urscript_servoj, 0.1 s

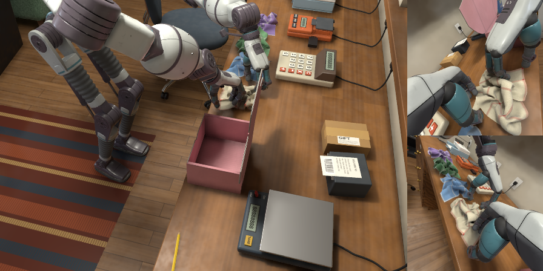R joints -59 145 43 108 37 -19 61, 649 -65 784, -1 -1 -100, 63 78 -1, 44, tips 21 26 153, 30 90 155, 6 90 154. L joints 51 28 -37 103 35 -70 7, 710 76 789, -1 0 -100, -83 56 1, 44, tips 21 -26 153, 30 -90 155, 6 -91 154. Torso joints 476. Base. Camera 1005 -1024 1743, -28 60 -75, 91 42 0
servoj([-1.0346, 2.5286, 0.7568, 1.8817, 0.6486, -0.3284, 1.0720]) # right
rq_move(161) # right
set_thumb([0.021, 0.026, 0.153]) # right
set_index([0.030, 0.090, 0.155]) # right
set_middle([0.006, 0.090, 0.154]) # right
servoj([0.8822, 0.4920, -0.6396, 1.8001, 0.6182, -1.2289, 0.1182]) # left
rq_move(161) # left
set_thumb([0.021, -0.026, 0.153]) # left
set_index([0.030, -0.090, 0.155]) # left
set_middle([0.006, -0.091, 0.154]) # left
set_torso([0.476])
set_base([0.000, 0.000, 0.0000])

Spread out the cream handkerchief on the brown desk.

servoj([-1.0513, 2.5248, 0.7688, 1.8776, 0.6311, -0.3370, 1.0741]) # right
servoj([0.8761, 0.4910, -0.6412, 1.7941, 0.6130, -1.2164, 0.1157]) # left
rq_move(160) # left
set_thumb([0.022, -0.025, 0.153]) # left
set_middle([0.006, -0.090, 0.154]) # left
set_base([0.000, 0.000, 0.0001])
